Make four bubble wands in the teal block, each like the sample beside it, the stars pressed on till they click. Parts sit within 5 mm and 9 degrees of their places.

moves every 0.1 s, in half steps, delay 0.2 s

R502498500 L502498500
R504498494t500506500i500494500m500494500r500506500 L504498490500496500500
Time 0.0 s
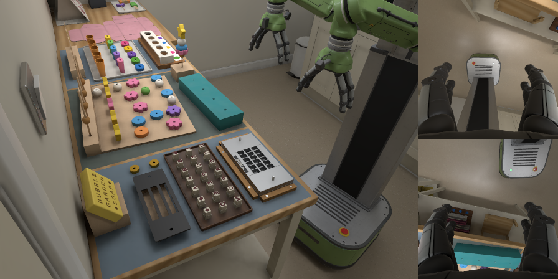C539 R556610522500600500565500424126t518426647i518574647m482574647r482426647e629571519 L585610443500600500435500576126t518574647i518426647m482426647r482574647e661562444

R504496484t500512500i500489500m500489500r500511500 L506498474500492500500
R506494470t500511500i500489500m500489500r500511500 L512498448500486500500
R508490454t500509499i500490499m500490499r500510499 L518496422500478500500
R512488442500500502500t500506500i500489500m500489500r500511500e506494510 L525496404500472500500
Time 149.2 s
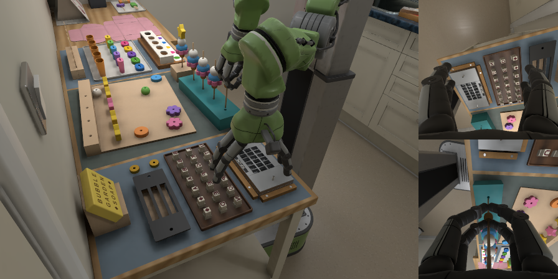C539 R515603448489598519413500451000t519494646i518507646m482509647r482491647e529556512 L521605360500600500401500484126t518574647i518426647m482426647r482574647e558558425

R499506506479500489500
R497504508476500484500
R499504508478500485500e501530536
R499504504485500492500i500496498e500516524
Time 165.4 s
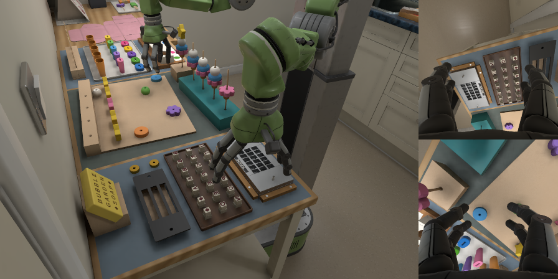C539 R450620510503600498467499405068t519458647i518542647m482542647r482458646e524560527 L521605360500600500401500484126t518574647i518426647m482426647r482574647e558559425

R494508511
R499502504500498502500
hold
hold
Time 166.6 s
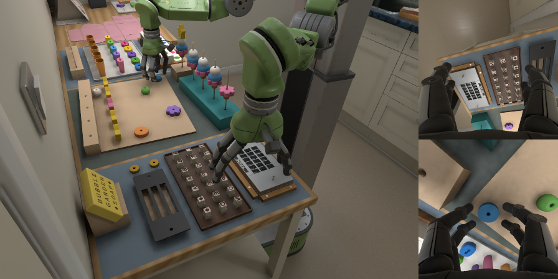C539 R447634517500600500461500408050t519467647i518533647m482533646r482468646e523565528 L521605360500600500401500484126t518574647i518426647m482426647r482574647e558559425

hold
hold
R502502502t500504500i500496500m500496500r500505500
R502504502
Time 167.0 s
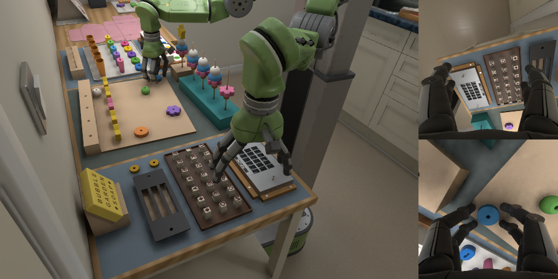C539 R447635517500600500461500408042t518471646i518529646m482529646r482471647e523566528 L521605360500600500401500484126t518574647i518426647m482426647r482574647e558559425

Rt500504500i500495500m500496500r500506499
Rt500504500i500496500m500496500r500506499
Rt500504500i500496500m500496500r500505500
R502498502t500504500i500496500m500496500r500504500
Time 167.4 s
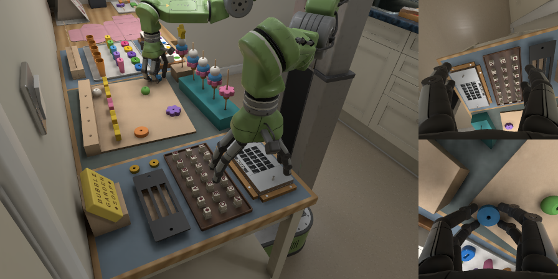C539 R447636517500600500461500408033t519475646i518524646m482525646r482476646e522566528 L521605360500600500401500484126t518574647i518426647m482426647r482574647e558559425

Rt500504500i500501500m500499500r500499500
Rt500504500i500501500m500501500
Rt500502500i500495499m500495499r500506499
R502496500t500507497i500484495m500485495r500515495
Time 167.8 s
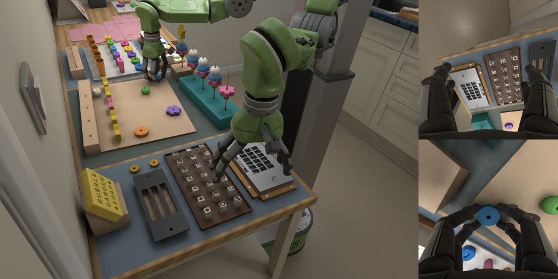C539 R447636517500600500461500408027t519480646i518523647m482523646r482477647e523566528 L521605360500600500401500484126t518574647i518426647m482426647r482574647e558559425

R502480500t500509496i500480493m500482494r500518494
R503462496t500509496i500483494
R511456483500504500500t500509497r500517494
R521454469500508500500t500510497r500518494
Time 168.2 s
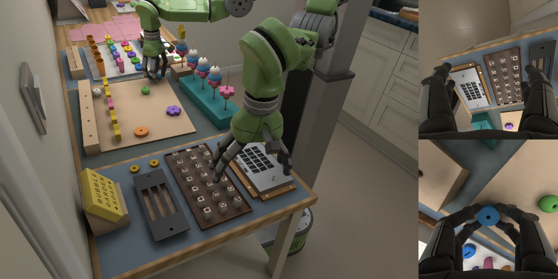C539 R447633517500600500461500408022t519481646i518520646m482520646r482479646e523565528 L521605360500600500401500484126t518574647i518426647m482426647r482574647e558559425

R534452450500512500500t499511496i500483494m500483494r500519493
R542448434500516500500i500482493m500482493r500520492
R548444424500518500500t499513495i500479492m500479492r500522491e518480501
R550442421500518500500r500523491
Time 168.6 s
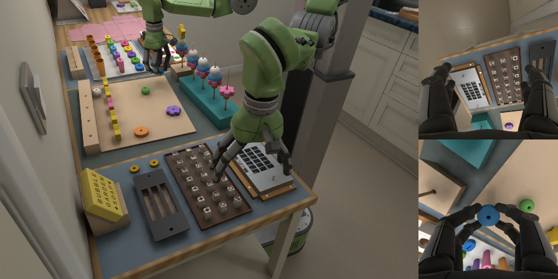C539 R452623509499600501454500411022t519482646i518520646m482520646r482480646e526563528 L521605360500600500401500484126t518574647i518426647m482426647r482574647e558559425

R552442421498518500500
R554442423498518498500
R559442428498518498500
R563440433498520500500
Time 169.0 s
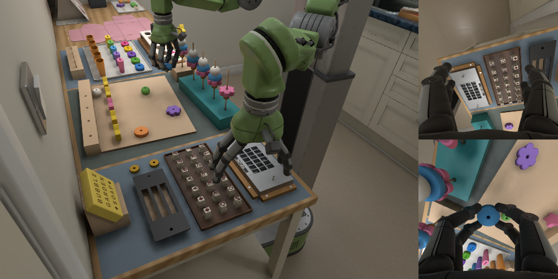C539 R462611492499600501443500418022t519482646i518519646m482520646r482480646e529560528 L521605360500600500401500484126t518574647i518426647m482426647r482574647e558559425

R570440440496520499500
R575440445492518499500
R580440449492518501500
R583442456492518501500
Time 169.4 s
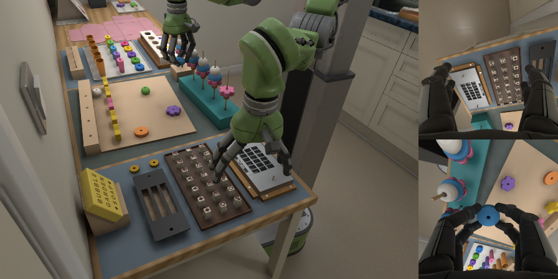C539 R476598478499600500432499427022t519482646i518519646m482520646r482480646e531556529 L521605360500600500401500484126t518574647i518426647m482426647r482574647e558559425

R585444458490518500500
R585450458492520501500
R584468454496520497500
R580488449503518496500
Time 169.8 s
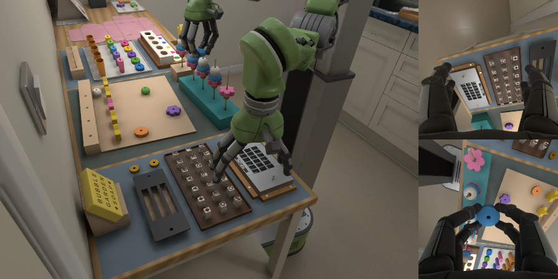C539 R493586468496600493423493437022t519482646i518519646m482520646r482480646e533554532 L521605360500600500401500484126t518574647i518426647m482426647r482574647e558559425

R571510448507516495500
R558524452509514493500
R540526464509510493500
R523518479507506495500
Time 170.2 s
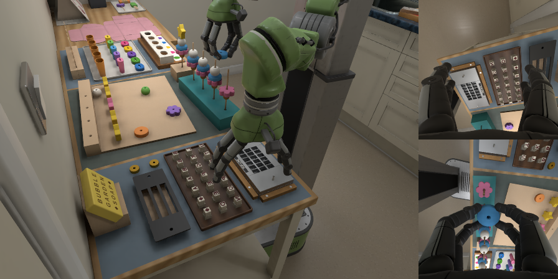C539 R509585457497600497415496447022t519482646i518519646m482520646r482480646e530553528 L521605360500600500401500484126t518574647i518426647m482426647r482574647e558559425

R511508492
hold
R501500504498500500500
hold
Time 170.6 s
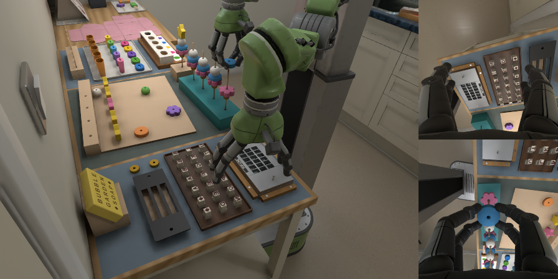C539 R513588452500600502413501451022t519482646i518519646m482520646r482480646e529553522 L521605360500600500401500484126t518574647i518426647m482426647r482574647e558559425

hold
R500504502498500500500
R500508502
R500512502498500500500
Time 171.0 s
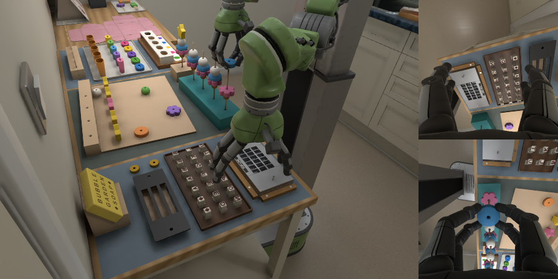C539 R513589453500600501413500451022t519482646i518519646m482520646r482480646e529553522 L521605360500600500401500484126t518574647i518426647m482426647r482574647e558559425

R502516502
R502522502
R502526502
R500538502
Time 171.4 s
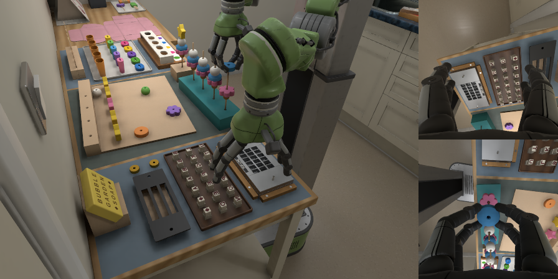C539 R513592453500600500413500451022t519482646i518519646m482520646r482480646e529556523 L521605360500600500401500484126t518574647i518426647m482426647r482574647e558559425

R500548500
R500550500
R500548500
R500536502e501516506
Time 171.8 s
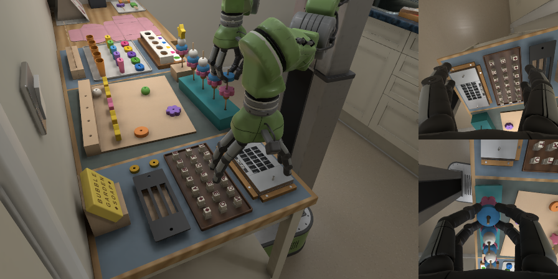C539 R513601452500600500413500451022t519482646i518519646m482520646r482480646e529563523 L521605360500600500401500484126t518574647i518426647m482426647r482574647e558559425

R502522502
R501510504
R502502502
hold
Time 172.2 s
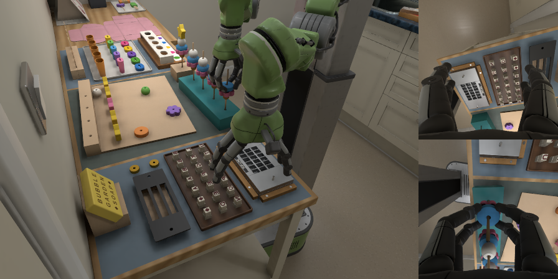C539 R513608452500600500413500451022t519482646i518519646m482520646r482480646e530567524 L521605360500600500401500484126t518574647i518426647m482426647r482574647e558559425

hold
R502498502t500510496i500485495m500484495r500517494
R502496502t500504499i500495499m500495499r500506499
Rt500499500i500501500m500501500r500499500
R501496504t500498500r500499500
Rt500498500i500501500m500501500r500499500
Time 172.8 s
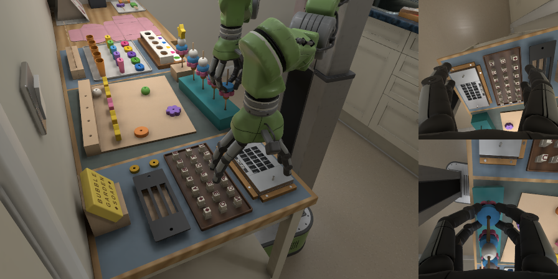C539 R513607452500600500413500451023t519481646i518520646m482520646r482480646e530567524 L521605360500600500401500484126t518574647i518426647m482426647r482574647e558559425

R500492502t500498500i500502500m500502500r500499500
R500476500t499494500i500505500m500506500r500495500
R502456502t499488500i500513500m500513500r500488499
R502432502498500502500i500511500m500510500r500490500
